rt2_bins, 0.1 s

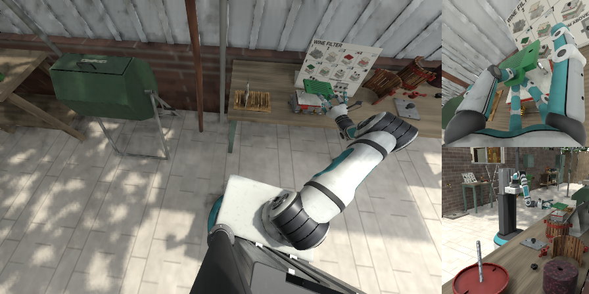R 815 -221 156, 90 44 0, -5 10 -99, 7, tips 0 -12 146, 89 -29 145, 6 10 146, -6 10 145, -89 -29 145. Base. Camera 3 202 825, 41 13 -90, 29 -96 0

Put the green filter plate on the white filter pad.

0 128 128 127 127 127 128 226 128 128 128 128 128 128 129 127 128 127 128 128 128 128 128 128 128 128
